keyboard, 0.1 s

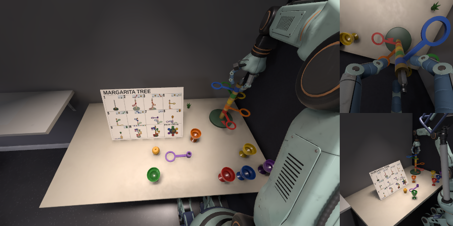R 340 370 461, 0 100 0, 17 0 99, 51, tips 0 -27 147, 32 19 147, -32 19 146. Base. Camera 666, 0 79 62, 100 0 0

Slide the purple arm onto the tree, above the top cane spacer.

> x4
